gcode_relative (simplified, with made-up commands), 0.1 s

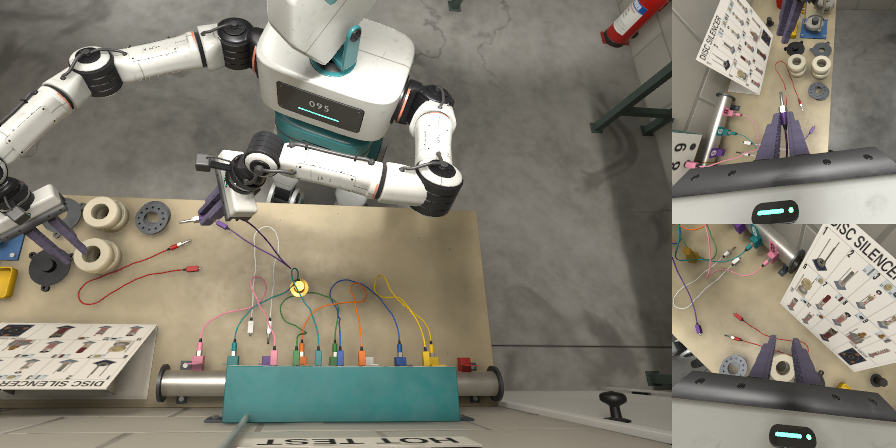R 615 -423 262, 26 34 -90, 80 -59 1, 30. L 457 -145 371, 32 -46 -83, -83 -56 -1, 13. Base. Camera 672 141 1214, -33 -2 -94, -32 94 9

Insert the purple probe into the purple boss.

T2 G91 G1 X-0.6 Y6.1 Z22.4 A-0.1 B-0.2 C2.0 S9.1
